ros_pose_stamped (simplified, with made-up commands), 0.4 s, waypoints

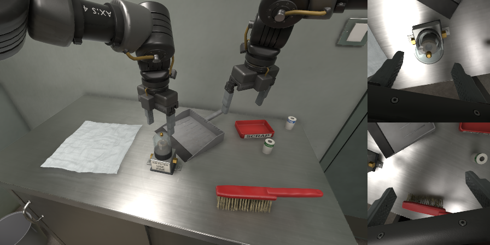R 573 -218 241, 15 5 -99, 30 -95 0, 110. L 572 26 183, 0 0 -100, -70 -72 0, 76. Camera 137 -8 510, 80 -7 -59, -9 -100 0
right_pose: {position: {x: 0.5733, y: -0.2182, z: 0.2408}, orientation: {x: -0.986, y: -0.150, z: -0.076, w: 0.012}}
right_gripper: {position: 0.1100}
left_pose: {position: {x: 0.5719, y: 0.0261, z: 0.1827}, orientation: {x: 0.926, y: -0.377, z: -0.001, w: 0.001}}
left_gripper: {position: 0.0760}

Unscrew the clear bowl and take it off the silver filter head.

right_pose: {position: {x: 0.5735, y: -0.2182, z: 0.2407}, orientation: {x: -0.986, y: -0.150, z: -0.076, w: 0.012}}
left_pose: {position: {x: 0.5729, y: 0.0262, z: 0.1155}, orientation: {x: 0.824, y: -0.567, z: -0.002, w: 0.001}}
